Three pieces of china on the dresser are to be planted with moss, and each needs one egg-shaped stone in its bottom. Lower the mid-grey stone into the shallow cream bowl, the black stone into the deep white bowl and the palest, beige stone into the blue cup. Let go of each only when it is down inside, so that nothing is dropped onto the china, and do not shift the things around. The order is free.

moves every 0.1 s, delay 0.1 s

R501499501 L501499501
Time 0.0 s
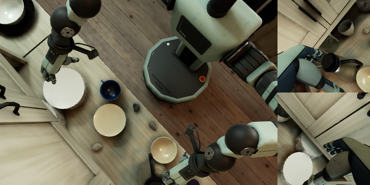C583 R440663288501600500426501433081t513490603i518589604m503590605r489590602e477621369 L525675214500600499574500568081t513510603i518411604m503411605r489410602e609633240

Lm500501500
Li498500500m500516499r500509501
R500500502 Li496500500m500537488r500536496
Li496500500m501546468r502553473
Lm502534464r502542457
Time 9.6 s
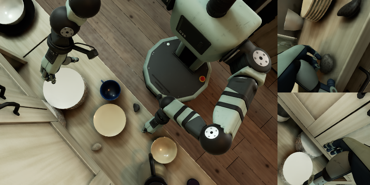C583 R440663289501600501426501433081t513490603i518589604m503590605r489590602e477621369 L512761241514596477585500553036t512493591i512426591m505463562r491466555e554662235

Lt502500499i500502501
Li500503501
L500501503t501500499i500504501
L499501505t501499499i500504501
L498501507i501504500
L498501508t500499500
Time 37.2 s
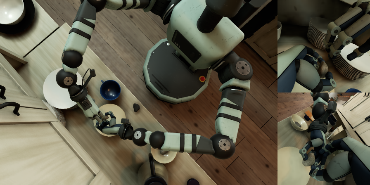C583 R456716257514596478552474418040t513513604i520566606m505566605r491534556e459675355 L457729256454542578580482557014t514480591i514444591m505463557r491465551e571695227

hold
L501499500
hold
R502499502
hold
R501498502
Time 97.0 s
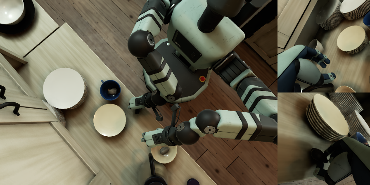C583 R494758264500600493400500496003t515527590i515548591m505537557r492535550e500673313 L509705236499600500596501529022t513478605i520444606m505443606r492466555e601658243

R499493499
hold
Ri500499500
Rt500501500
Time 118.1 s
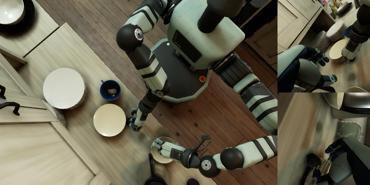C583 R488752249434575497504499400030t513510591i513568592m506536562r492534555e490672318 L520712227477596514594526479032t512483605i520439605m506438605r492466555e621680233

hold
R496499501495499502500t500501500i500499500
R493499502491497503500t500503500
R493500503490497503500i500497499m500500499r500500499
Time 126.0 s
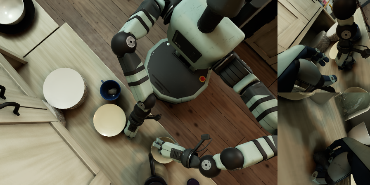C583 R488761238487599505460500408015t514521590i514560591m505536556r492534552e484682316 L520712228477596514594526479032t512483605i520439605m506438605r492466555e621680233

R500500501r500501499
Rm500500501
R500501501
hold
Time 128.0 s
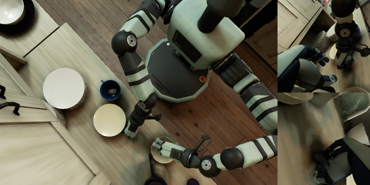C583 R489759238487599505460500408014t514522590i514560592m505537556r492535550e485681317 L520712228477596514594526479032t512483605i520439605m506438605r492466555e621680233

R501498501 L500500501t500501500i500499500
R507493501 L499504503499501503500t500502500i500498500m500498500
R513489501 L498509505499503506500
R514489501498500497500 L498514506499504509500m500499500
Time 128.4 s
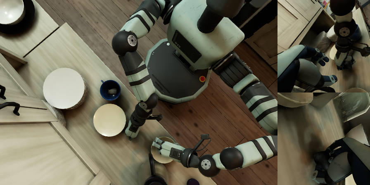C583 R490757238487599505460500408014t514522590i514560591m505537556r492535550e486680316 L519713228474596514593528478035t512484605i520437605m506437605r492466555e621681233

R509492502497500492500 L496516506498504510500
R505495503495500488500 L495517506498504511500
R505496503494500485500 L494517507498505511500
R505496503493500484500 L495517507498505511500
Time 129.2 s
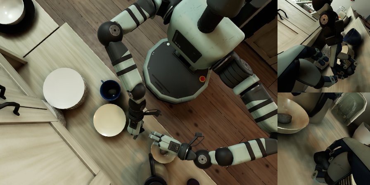C583 R498753238523597490460500408014t514522590i514560591m505537556r492535550e472682326 L515728232448584515576554463036t512485605i520437605m506436605r492466555e627696231

R506496503493500484500e478521516 L496518506498504511500
R506496503493500484500e480523515 L496517506498504511500
R506497503493500484500e483521514 L496516506498504510500
R505497503493500485500 L496514505498504509500
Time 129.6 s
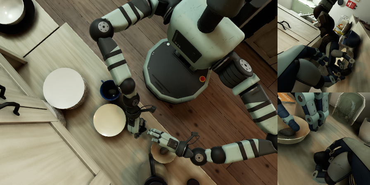C583 R501751238548585479460500408014t514522590i514560591m505537556r492535550e461692334 L512736235435574517562565456036t512485605i520437605m506436605r492466555e625701229

R505497503494500487500 L497512505499504508500
R504498502496500490500 L498509504499503506500
R503498502497500493500 L499506503499502504500
L500503502
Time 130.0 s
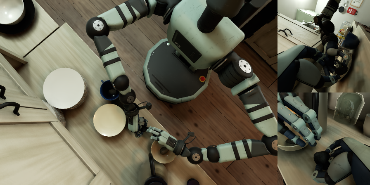C583 R503750239560576474460500408014t514522590i514560591m505537556r492535550e458697338 L511740236429568519554569452036t512485605i520437605m506436605r492466555e623702228

Ri500497500m500500499
R500499501
Rr500501499
L499499502t500498500i500502500m500502500
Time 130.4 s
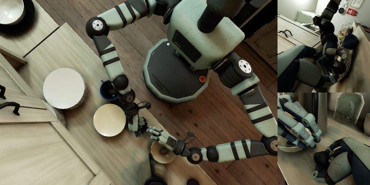C583 R504750239561574473460500408014t514522590i514559592m505537556r492535550e458698338 L511741236429568520553570452036t512485605i520437605m506436605r492466555e622702228

L496502503500502502500t500496500
Rt500504499 L492505503501503504500t501491498i499504499m500503499r500500499
L491507503502504505500t500499500i500501500m500501500r500500501
L492507504502504504500t500502500r500500501
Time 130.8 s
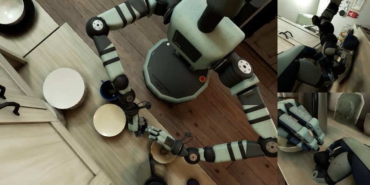C583 R504750239561574473460500408014t514522590i514559592m505537556r492536549e458698338 L508742237427565523549572451027t513479604i520440605m506439605r492466555e619703226

L494505504501502503500
L496502503
Ri500497499m500501499 L497502503
Rr500500499 L497503503
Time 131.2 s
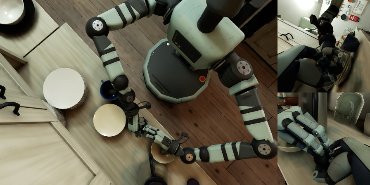C583 R504750239561575473460500408014t514522591i514559592m505537555r492536549e458698338 L505744238426561526545575451031t513482604i520439605m506439605r492466556e613704224

Rt501505498i501496498 L496503502
L496502502
hold
hold
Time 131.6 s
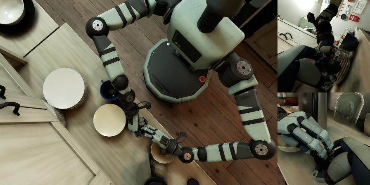C583 R504750239561575473460500408014t515522590i514559591m505538555r492536548e458698338 L504746238426562526545575451031t513482604i520439605m506439605r492466556e611705224

hold
hold
L499500502497500501500
L498501503495500502500
L498501503495499503500
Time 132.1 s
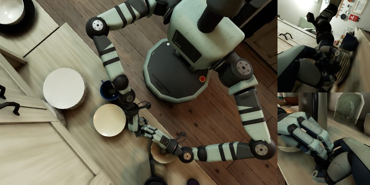C583 R504750239561575473460500408014t515522591i514559591m505538555r492536548e458698338 L504746238425561524544574449031t513482604i520439605m506439605r492466556e611704224

L499500503495499503500
L499501503495499502500
L499500503495499502500
L499500502
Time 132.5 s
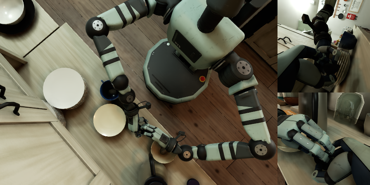C583 R504750239561575473460500408014t515522591i514559591m505538555r492536548e458698338 L503746239423560519542572445031t513482604i520439605m506439605r492466556e611704224

hold
hold
hold
L500499502t500497500i500504500m500503500
Lt500495500i500505500m500505500
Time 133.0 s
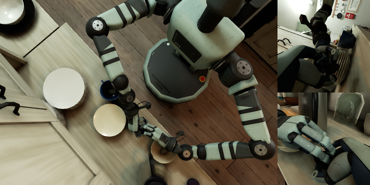C583 R504750239561575473460500408014t515522591i514559591m505538555r492536548e458698338 L503747239422560518542571444031t513482604i520439605m506439605r492466556e611704224

Li500505500m500505500
Lt500496500i500505500m500505500
Lt500496500i500505500m500505500
Lt500496500i500506500m500505500
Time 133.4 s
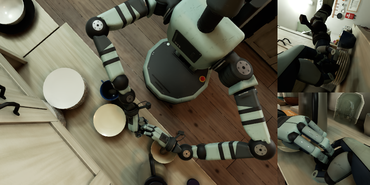C583 R504750239561575473460500408014t515522591i514559591m505538555r492536548e458698338 L503747239422560518542571444018t513477604i520447606m506446605r492466556e611704224

Lt500501500i500506500m500505500
Ri500497500m500500499 Li500506500m500505500
Lt500497499i499502499m500501499
Lt501491498i499502499m500501499r500500498
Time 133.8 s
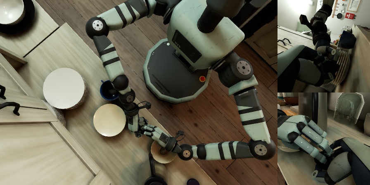C583 R504750239561575473460500408014t515522590i514559592m505538554r492536548e458698338 L503746239422560518542571444014t513477604i520452606m506450605r492466556e611704224

Lt501487497i499503498m499502498
Li499504498m499503498r500500497
Li499505498m500504498
Lr500500498
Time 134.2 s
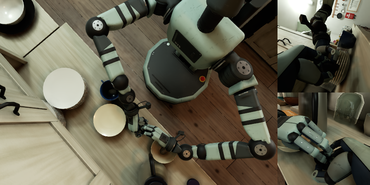C583 R504750239561574473460500408014t515522590i514559592m505538554r492536548e458698338 L503747239422560518542571444012t513474604i520450605m505449605r492466553e611704224

Lr500500498
Lr500500498
hold
Lr500500498
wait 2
Lt501488497i499506498m499505498r500499498
Lt501484495i499509497m499507497
hold
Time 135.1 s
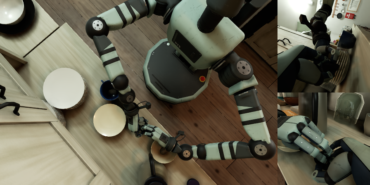C583 R504750239561575473460500408014t515522590i514559592m505538554r492536548e458698338 L503747239422560518542571444012t513474604i520451605m505450605r492466548e611704224

Lt502483494i498509497r500499499
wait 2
Rt499502499i500498499
Rt500500501i500499500
Rt500499500i500501500
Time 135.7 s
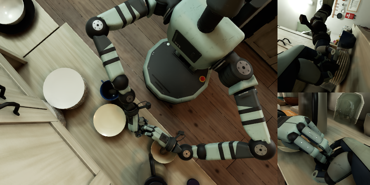C583 R503750239561575473460500408014t514522591i514559592m505538554r492536548e458698338 L503747239422560518542571444011t513474604i520451605m505450605r492464547e611704224

hold
R500499502t500499500i500502500
Rt500498500
Rt500496500i500503500
Rt500497500
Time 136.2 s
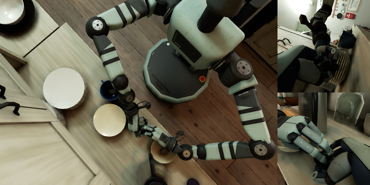C583 R503750239561575473460500408018t515519591i514562592m505538554r492536548e457698339 L503747239422560518542571444011t513474604i520451605m505450605r492464547e611704224

hold
hold
R500499501t499497500i499502500m500500502r500500501
Rt499496500m500499504r500499504
Rm500500506r500499505
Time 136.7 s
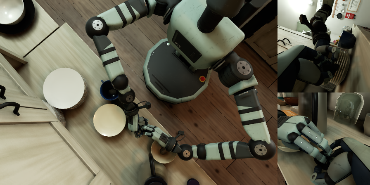C583 R503750239561575473460500408022t514516591i513564592m505538555r492535549e457698339 L503747239422560518542571444011t513474604i520451605m505450605r492464547e611704224

Rm500500503r500499504
R500498502t500497500i500502499m500500503r500499503
R499498502t499497500i500503499m500500504
R498497502m500499504r500500502
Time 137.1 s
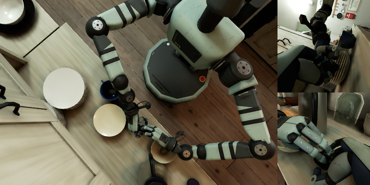C583 R503750239561575473460500408026t514513591i513566592m505537560r492534554e457698339 L503747239422560518542571444011t513474604i520451605m505450605r492464547e611704224

R497496502i500501500 Lt501484495m500507498r500499500
R497495502
R496494503
R494492504m500500499
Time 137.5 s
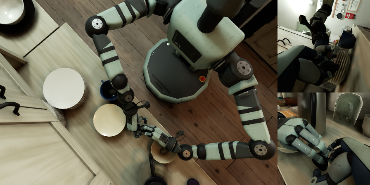C583 R502748239561575473460500408028t513511591i513568591m505536563r492534556e457697340 L503747239422560518542571444011t512474604i520451605m506450605r492464547e611704224

R493490505
R492489505
R492489505
R493491504
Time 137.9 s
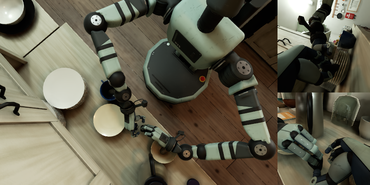C583 R499745241561574473460500408028t513511591i513568591m505536562r492534556e456695342 L503747239422560518542571444011t512474604i520451605m506450605r492464547e611704224

hold
hold
hold
R492489505
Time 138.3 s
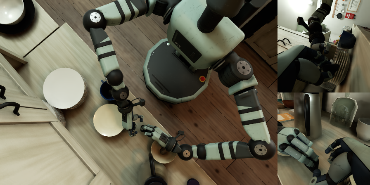C583 R498743241561574473460500408028t513511591i513568591m505536562r492534556e456694343 L503747239422560518542571444011t512474604i520451605m506450605r492464547e611704224

R483478510 L500497501
R478473515 L499488501500499500500
R477474519500499501500e494491523 L498480501500497500500
R476475526499499503500e494491528 L493480499503493500500
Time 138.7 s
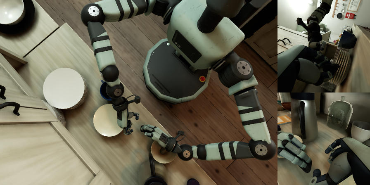C583 R491736244561574473459500409028t513511591i513568591m505536562r492534556e455690349 L502745239422560518542571444011t512474604i520451605m506450605r492464547e611703224

R476476533499498506500e494489534 L488484496506488500500
R475477537499498507500 L484485495507485500500
R476478539499498507500 L483485495508483500500
R476479541499498507500 L483485494508483499500
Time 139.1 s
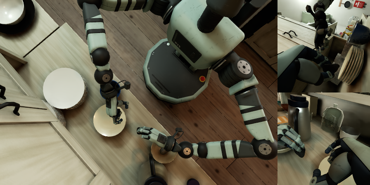C583 R481725257556578473462496408028t513511591i513568591m505536562r492534556e452686363 L498738237420559509550575457011t512474604i520451605m506450605r492464547e612702224

R476479542499498508500 L483484494508483499500
R476479541499498508500 L483484495508483500500
R476479540499498507500 L483485494508483500500e485497498
R476479540499498507500 L482486493508483499500e483495498
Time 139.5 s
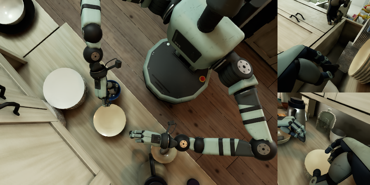C583 R470717275548584473465490407028t513511591i513568591m505536562r492534556e453682382 L490731234420560496559578480011t512474604i520451605m506450605r492464547e609700224

R476479540499498507500 L482485494508483499500e481492498
R478481536499498507500 L483484495507483500500
R481483532499499506500 L483485494507483500500
R486487524500499504500 L482486493508483499500
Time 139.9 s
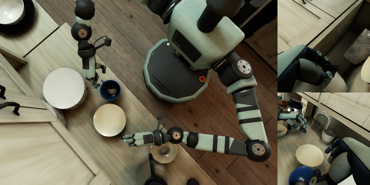C583 R459708292540588472469484406028t513511591i513568591m505536562r492534556e456683396 L482725230423562483562579505011t512474604i520451605m506450605r492464547e601697223

R490491517500499503500 L482485493508482499500
R495496509 L482484493508483499500
R499498503 L483485493508483499500t503483494m499508496
L484485494507484499500
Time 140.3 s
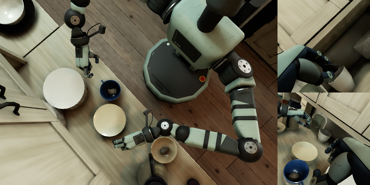C583 R454704299536589472471482406028t513511591i513568591m505536562r492534556e458683402 L473718226431566471557575533011t512474604i520451605m506450605r492464547e587687225

L486486494506485500500
L489489495505488500500
L493493497504491499500
L498496498
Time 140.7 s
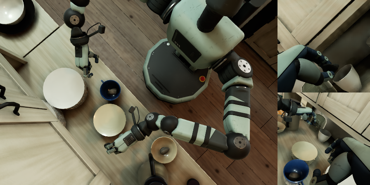C583 R454704299536589472470483406028t513511591i513568591m505536562r492534556e458683402 L467713224437569463549572549011t513474604i520451605m505450605r492464547e575683229

L501499500501499500500
hold
L501500500
hold
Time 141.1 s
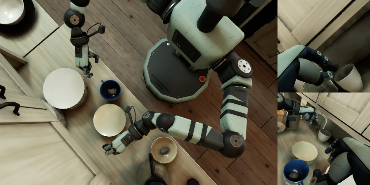C583 R454704299536589472471483406028t513511591i513568591m505536562r492534556e458683402 L467713224438569463548571552011t513474604i520451605m505450605r492464547e574683229

hold
hold
R502499500 L503499500
R503499500
hold
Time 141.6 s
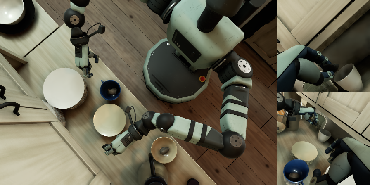C583 R454704299536589472470483406028t513511591i513568591m505536562r492534556e458683402 L467713223438569463548571552011t513474604i520451605m505450605r492464547e574683229

hold
hold
R501502500e498505497 L501501501e498506499
R501508500e498511497 L502508501e498512499
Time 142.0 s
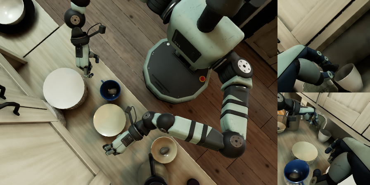C583 R455704299536589472471483406028t513511591i513568591m505536562r492534556e458683402 L467713223438569463548571552011t513474604i520451605m505450605r492464547e574683229

R501516500e499517498 L502516500e499518500
R501523500e499522499 L501522500e499522500
R501525501e499523499 L501524500e498524500
R501524501e499522499 L501524500e498523500
